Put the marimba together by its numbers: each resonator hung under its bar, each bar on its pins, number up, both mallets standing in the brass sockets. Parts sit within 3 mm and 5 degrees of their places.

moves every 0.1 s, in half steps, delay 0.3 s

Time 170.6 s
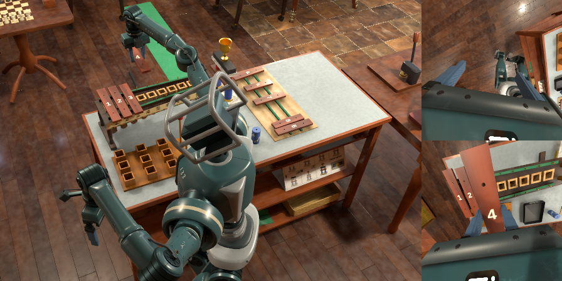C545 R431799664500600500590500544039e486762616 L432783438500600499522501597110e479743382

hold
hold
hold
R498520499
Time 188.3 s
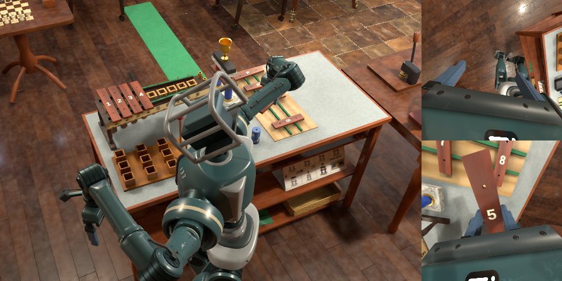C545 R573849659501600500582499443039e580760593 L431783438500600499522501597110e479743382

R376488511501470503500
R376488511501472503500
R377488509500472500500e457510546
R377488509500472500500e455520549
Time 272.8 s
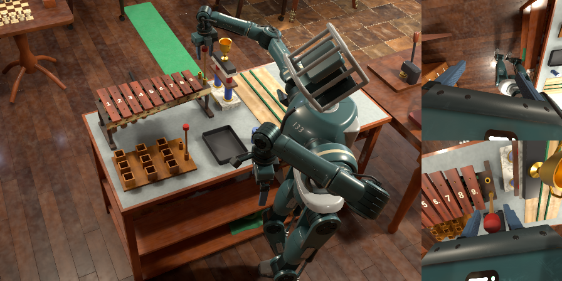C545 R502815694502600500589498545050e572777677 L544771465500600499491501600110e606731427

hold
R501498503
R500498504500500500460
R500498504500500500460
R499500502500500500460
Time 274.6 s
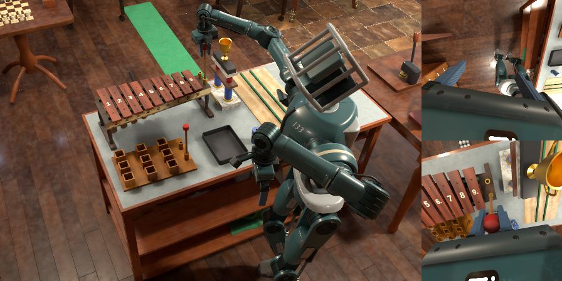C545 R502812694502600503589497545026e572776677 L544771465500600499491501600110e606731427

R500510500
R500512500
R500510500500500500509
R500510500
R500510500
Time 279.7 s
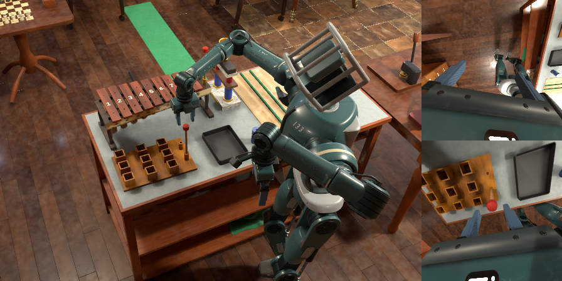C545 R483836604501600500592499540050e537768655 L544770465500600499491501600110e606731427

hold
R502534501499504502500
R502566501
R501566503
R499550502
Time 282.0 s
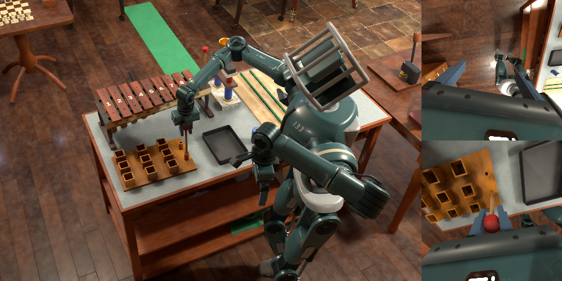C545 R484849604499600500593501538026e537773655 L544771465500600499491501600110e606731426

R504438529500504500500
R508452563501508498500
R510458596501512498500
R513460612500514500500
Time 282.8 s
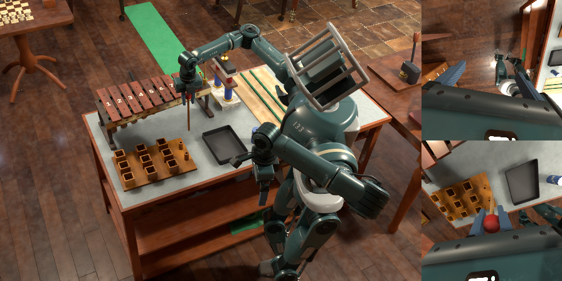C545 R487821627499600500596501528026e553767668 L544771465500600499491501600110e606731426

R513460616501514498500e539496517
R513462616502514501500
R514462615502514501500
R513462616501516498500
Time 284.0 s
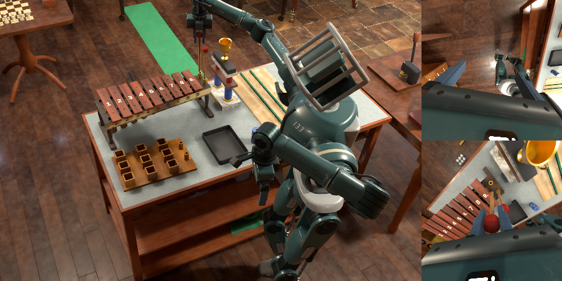C545 R496798703500600499600500496026e561764671 L544771465500600499491501600110e606731427

R498506499
hold
hold
hold
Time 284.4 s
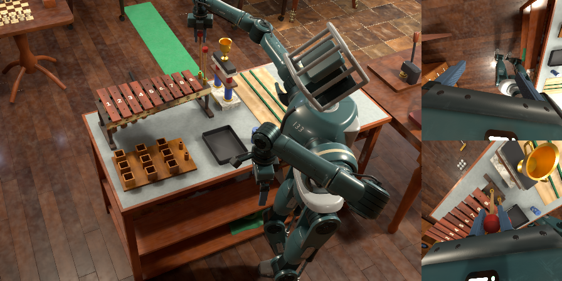C545 R496801705500600500600500496026e561766672 L544770465500600499491501600110e606731427

hold
R500514500
R498526499
R500522500
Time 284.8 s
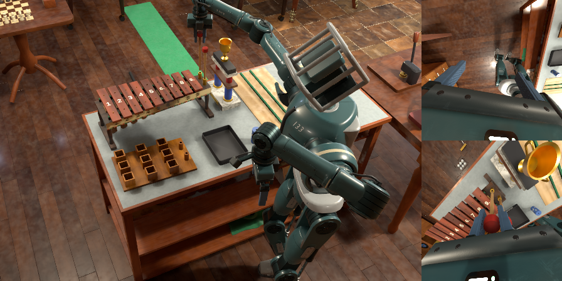C545 R496801705500600501600500496026e561765672 L544771465500600499491501600110e606731427

R500510500
R500508500
R500510500
R500510500
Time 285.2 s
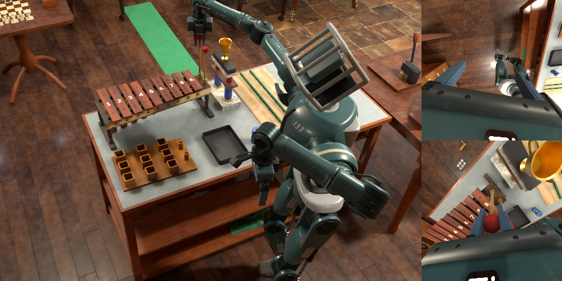C545 R496806705500600501600500496026e562767673 L544771465500600499491501600110e606731427

R500508500
R500504500
hold
hold
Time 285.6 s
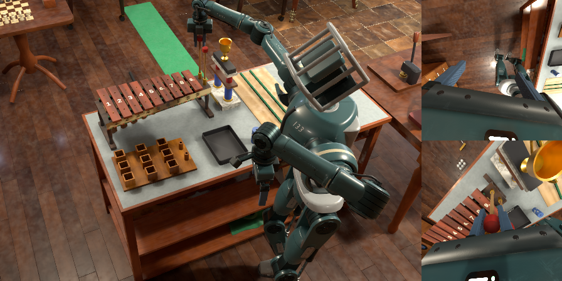C545 R496808705500600501600500496026e563768673 L544771465500600499491501600110e606731427

R499512502499500502509
R501524503
R500528504
R502526505499502502509
R501518503
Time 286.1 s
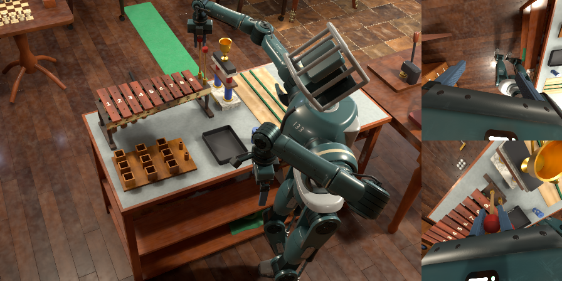C545 R496810705499600500600501496027e563769673 L544771465500600499491501600110e606731427

R500512500500500500500
hold
R500504500500500500509
hold
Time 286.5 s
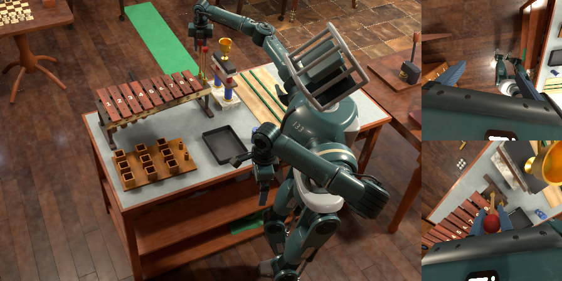C545 R496815706499600500600501495027e564770674 L544770465500600499491501600110e606731427

hold
hold
R500500500501500498523
hold
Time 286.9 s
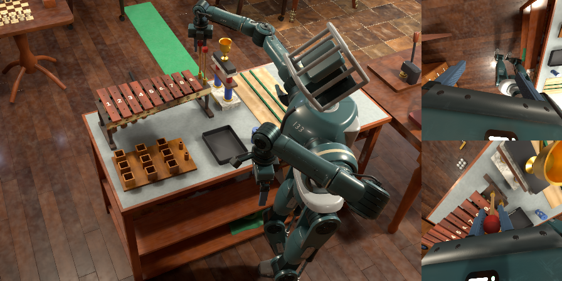C545 R496815706499600500600501495027e565771674 L544771465500600499491501600110e606731427

hold
hold
hold
hold
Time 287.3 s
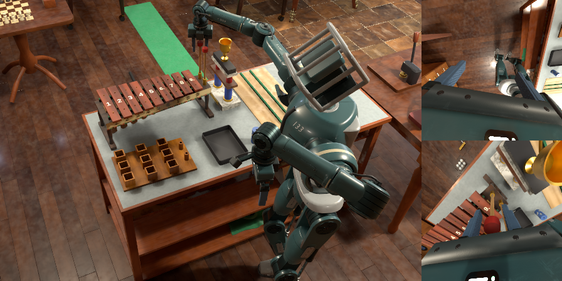C545 R496815706499600500600501495051e564771674 L544771465500600499491501600110e606731427

hold
hold
hold
hold
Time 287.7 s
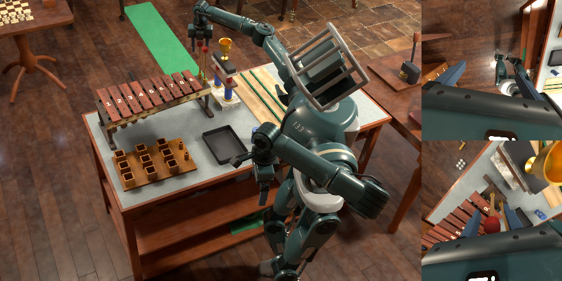C545 R496815706499600500600501495050e564770674 L544771465500600499491501600110e606731427

hold
hold
hold
hold
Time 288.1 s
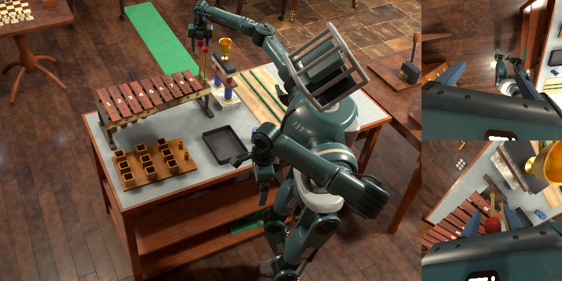C545 R496815706499600500600501495050e564770674 L544771465500600499491501600110e606731427

hold
R500472500
R500442500e495474492
R500414500
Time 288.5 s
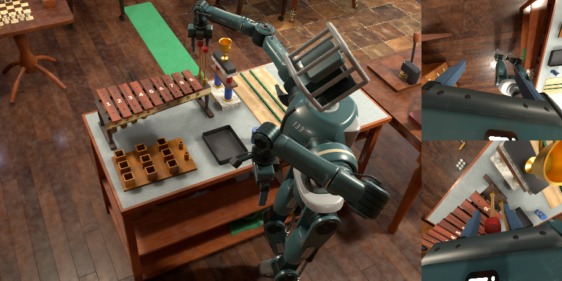C545 R496814706500600500600500495050e564770674 L544771465500600499491501600110e606731427

R501402498
R499420485500500500500
R499450468
R496474432
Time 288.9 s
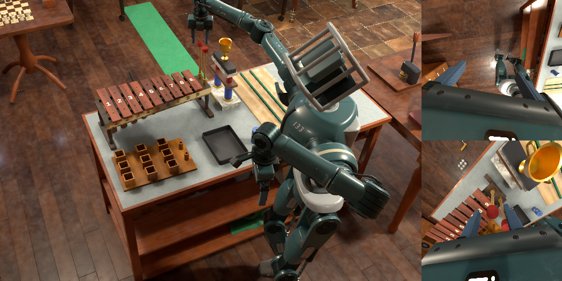C545 R496798706499600500600501495050e561763671 L544771465500600499491501600110e606731427

R492488398
R491496379
R492500371
R496502370
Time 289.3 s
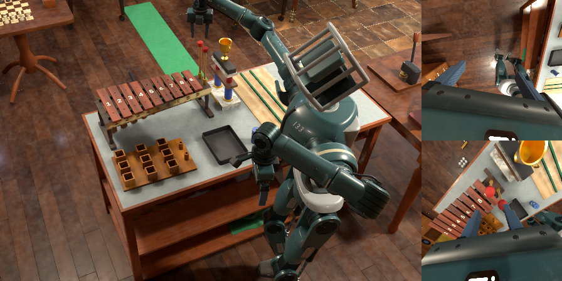C545 R495790691499600501600501495050e563763672 L544770466500600499491501600110e606731427

R505502369e494494498
R518502370e499490497
R529502372
R543504377
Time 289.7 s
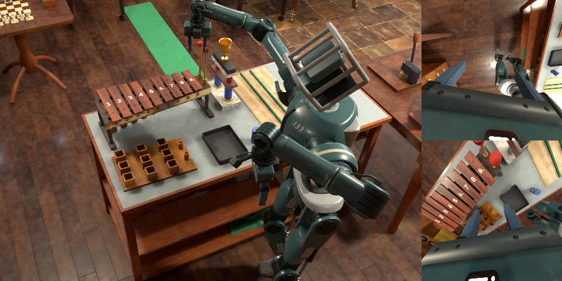C545 R494790663499600501600501495050e564763673 L544770465500600499491501600110e606731426

R552506381499500497500
R561506384
R569506387
R568508393
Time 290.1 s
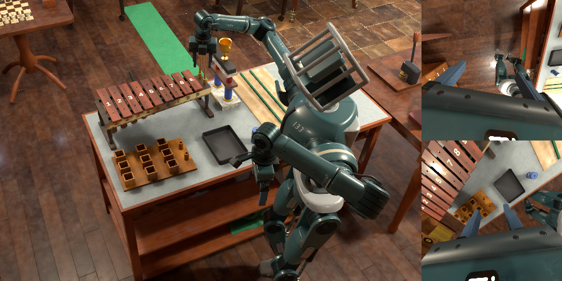C545 R503791635499600501600501495050e563762672 L544771465500600499491501600110e606731427

R563512402e483478487
R546520430
R526524461
R511516483
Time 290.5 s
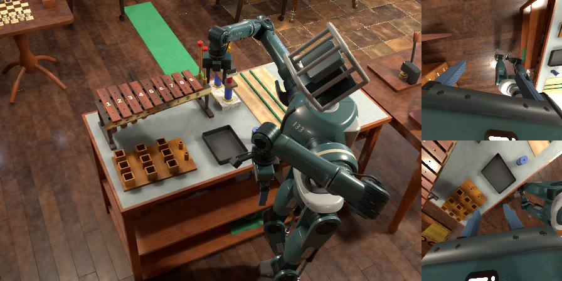C545 R517792612499600501600501495050e560759670 L544770465500600499491501600110e606731427

hold
hold
hold
hold
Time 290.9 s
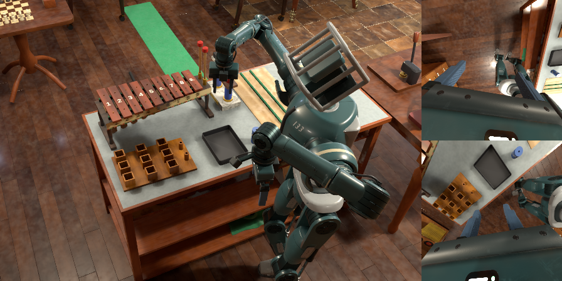C545 R521796607500600500600500495050e559758669 L544771465500600499491501600110e606731426

hold
hold
hold
hold
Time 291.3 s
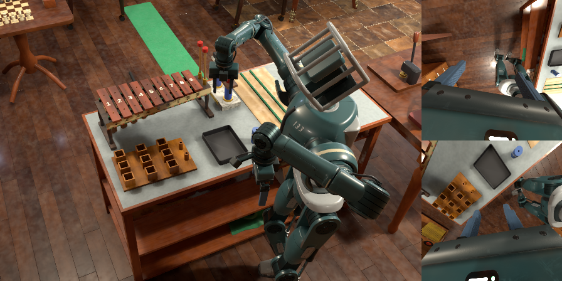C545 R521795607500600500600500495050e559758669 L544771465500600499491501600110e606731426

hold
hold
hold
hold
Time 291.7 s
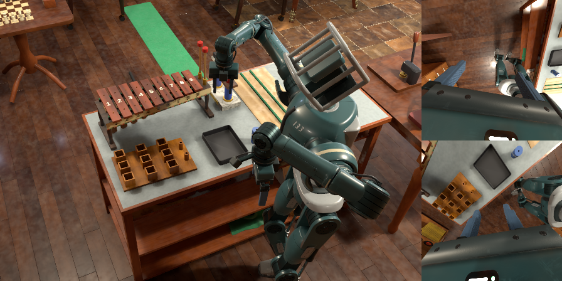C545 R521795607500600500600500495050e559758669 L544771465500600499491501600110e606731426

done
